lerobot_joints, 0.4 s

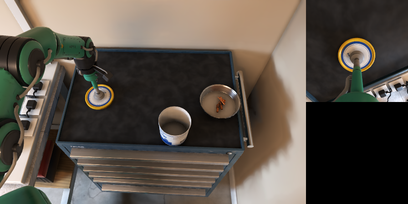R joints 50 70 -4 73 0 42 -70, 401 -414 14, -2 1 -100, -34 94 2, 0. Torso joints 933. Camera -169 -228 880, 40 -32 -86, -67 -74 -3
{"j1.pos": 50.5, "j2.pos": 69.7, "j3.pos": -3.8, "j4.pos": 72.9, "j5.pos": -0.4, "j6.pos": 42.4, "j7.pos": -70.3, "grip.pos": 0, "t1.pos": 932.8}

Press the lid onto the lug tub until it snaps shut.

{"j1.pos": 50.5, "j2.pos": 70.6, "j3.pos": -3.7, "j4.pos": 72.1, "j5.pos": -0.4, "j6.pos": 41.8, "j7.pos": -70.3, "grip.pos": 0, "t1.pos": 932.8}
